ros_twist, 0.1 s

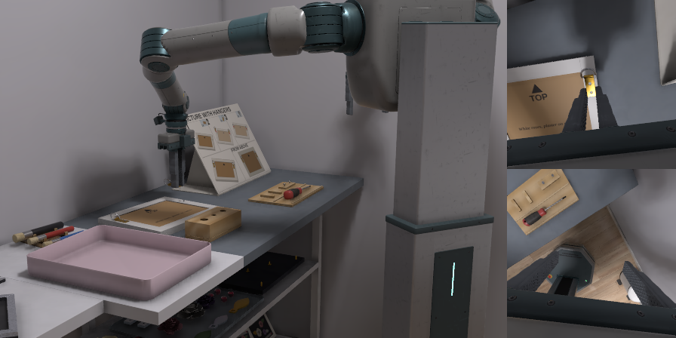R 490 -180 296, 0 0 -100, 0 -100 0, 128. L 621 439 77, 1 0 -100, 54 -84 1, 17. Base. Camera -1403 1071 580, 89 -40 -21, -40 -91 0

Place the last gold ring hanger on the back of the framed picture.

right_twist: {linear: {x: 0.000, y: 0.000, z: 0.000}, angular: {x: 0.00, y: 0.00, z: 0.00}}
right_gripper: {position: 0.128}
left_twist: {linear: {x: -0.010, y: -0.006, z: -0.008}, angular: {x: 0.00, y: 0.00, z: 0.00}}
left_gripper: {position: 0.000}
cmd_vel: {linear: {x: 0.000, y: 0.000}, angular: {z: 0.00}}
